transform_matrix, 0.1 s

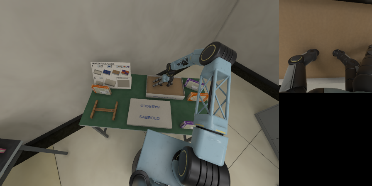R 792 188 61, -2 5 -100, -24 97 6, 33, tips 0 -28 176, 30 127 155, 0 28 179, -30 126 156. Base. Camera 7 226 1019, 52 17 -83, 32 -95 0
matrix: -0.971 -0.237 -0.017 0.792 -0.238 0.970 0.053 0.188 0.004 0.056 -0.998 0.061; gripper: 0.033; thumb: 0.000 -0.028 0.176; index: 0.030 0.127 0.155; middle: 0.000 0.028 0.179; ring: -0.030 0.126 0.156
base: 0.000 0.000 0.000

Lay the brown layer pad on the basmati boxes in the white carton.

matrix: -0.971 -0.237 -0.017 0.792 -0.238 0.970 0.054 0.188 0.003 0.056 -0.998 0.061; gripper: 0.042; thumb: 0.000 -0.041 0.175; middle: 0.000 0.035 0.179; ring: -0.030 0.127 0.155
